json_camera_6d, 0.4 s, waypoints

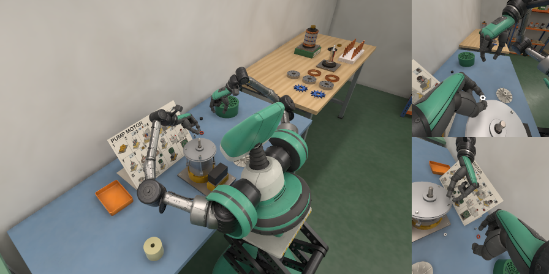R 66 -131 1308, 3 75 66, -98 -10 16, 20, tips 15 22 124, 15 71 125, 7 43 74, -10 40 66, -22 39 60. L -40 -30 1255, 65 67 35, -28 64 -72, 2, tips 16 -35 124, 16 -59 126, 7 -45 64, -10 -43 57, -22 -41 51. Base. Camera 1056, -3 -75 -66
{"right": {"position": [0.066, -0.131, 1.308], "rotation": [-0.185, 0.658, -0.730, -0.982, -0.098, 0.161], "gripper": 0.020, "thumb": [0.015, 0.022, 0.124], "index": [0.015, 0.071, 0.125], "middle": [0.007, 0.043, 0.074], "ring": [-0.010, 0.040, 0.066], "little": [-0.022, 0.039, 0.060]}, "left": {"position": [-0.040, -0.030, 1.255], "rotation": [0.710, -0.365, -0.602, -0.276, 0.642, -0.716], "gripper": 0.002, "thumb": [0.016, -0.035, 0.124], "index": [0.016, -0.059, 0.126], "middle": [0.007, -0.045, 0.064], "ring": [-0.010, -0.043, 0.057], "little": [-0.022, -0.041, 0.051]}, "base": [0.000, 0.000, 0.000]}

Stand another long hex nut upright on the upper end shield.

{"right": {"position": [0.066, -0.132, 1.308], "rotation": [-0.185, 0.658, -0.730, -0.982, -0.098, 0.161], "gripper": 0.020, "thumb": [0.015, 0.022, 0.124], "index": [0.016, 0.071, 0.125], "middle": [0.006, 0.044, 0.074], "ring": [-0.010, 0.040, 0.065], "little": [-0.021, 0.040, 0.059]}, "left": {"position": [-0.041, -0.013, 1.271], "rotation": [0.662, -0.407, -0.629, -0.277, 0.647, -0.710], "gripper": 0.000, "thumb": [0.016, -0.042, 0.122], "index": [0.017, -0.051, 0.123], "middle": [0.007, -0.045, 0.063], "ring": [-0.010, -0.043, 0.057], "little": [-0.021, -0.041, 0.051]}, "base": [0.000, 0.000, 0.000]}
